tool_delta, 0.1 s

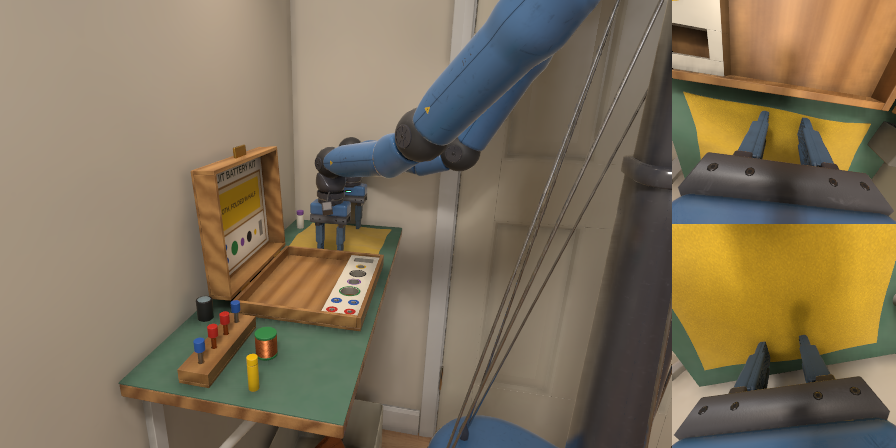R 44 414 1256, 0 100 0, -96 0 26, 43. L -12 413 1051, 0 100 0, -96 0 26, 42. Base. Camera 430, 0 31 95, 100 -1 0

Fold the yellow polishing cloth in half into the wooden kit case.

R499501501500500499500 L500499502 B500500500
